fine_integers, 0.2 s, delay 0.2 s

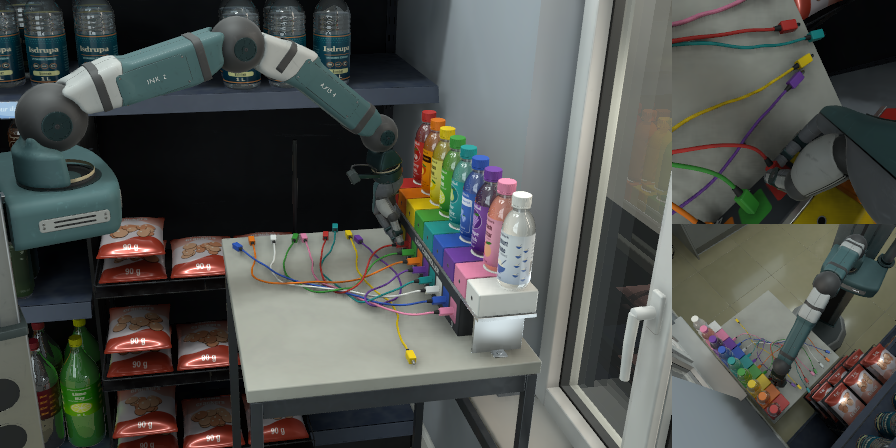R 719 -67 43, 12 -61 -79, 24 78 -57, 0, tips 18 37 124, 16 58 125, 7 45 63. Base. Camera -174 -1384 752, 45 80 -39, 87 -48 1
71890,-6702,4342,2907,27853,-9288,0,1771,3663,12359,1583,5764,12547,676,4492,6267,0,0,0

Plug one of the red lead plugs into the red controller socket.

72511,-6956,4684,3293,27551,-9167,0,1945,6747,10899,2277,2618,10930,672,4499,6265,-5,0,1
